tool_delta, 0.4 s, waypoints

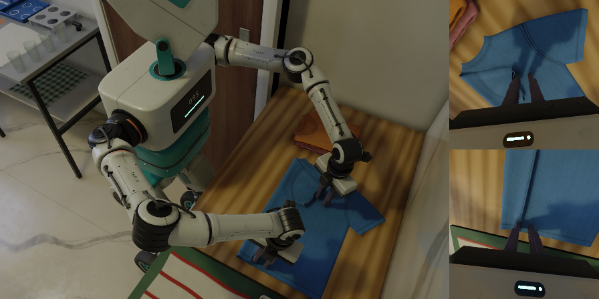R 101 988 419, -16 98 9, 86 18 -48, 22. L 312 990 624, -3 100 6, 48 7 -88, 22. Base. Camera 1013, 0 77 64, 100 1 0

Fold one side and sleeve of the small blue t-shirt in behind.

R501537497479500500500 L499539499485500499500 B500500500
